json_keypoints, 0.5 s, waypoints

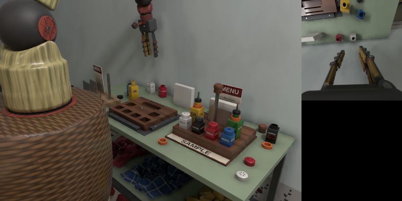R 791 137 235, 19 -6 -98, 27 96 -1, 52. Base. Camera -282 -547 460, 78 50 -37, 54 -84 1
{"arm": {"points": [768.3, 143.9, 352.6, 781.3, 102.2, 235.2, 800.8, 171.1, 234.7]}, "base": [0.0, 0.0, 0.000]}

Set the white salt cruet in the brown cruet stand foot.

{"arm": {"points": [774.1, 152.5, 210.4, 786.9, 110.7, 93.1, 806.5, 179.6, 92.5]}}
